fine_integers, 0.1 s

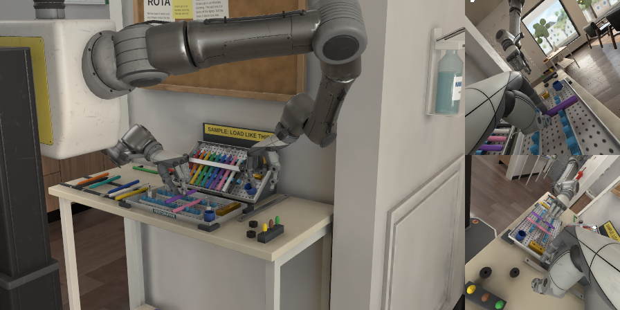R 473 -271 116, 0 0 -100, -1 100 0, 22, tips 14 25 134, 17 78 135, 7 47 80, -11 44 71. L 439 -6 51, 0 -43 -90, -2 90 -43, 0, tips 17 -39 134, 17 -61 135, 7 -48 68, -11 -46 60. Camera -645 -1021 545, 77 59 -25, 60 -80 -1
47251,-27087,11610,142,-31383,-6,2170,1433,2451,13363,1658,7769,13534,674,4712,7980,-1076,4365,7089,43889,-638,5096,351,-30559,6983,0,1660,-3879,13420,1743,-6122,13535,725,-4843,6824,-1091,-4552,6042

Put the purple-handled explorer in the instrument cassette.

47219,-27036,11629,142,-31384,7,2147,1477,2428,13374,1652,7685,13527,669,4748,7923,-1129,4347,7033,43728,-1130,4389,433,-30645,7120,0,1747,-4925,13069,1912,-5059,13170,719,-4786,6876,-1089,-4517,6076
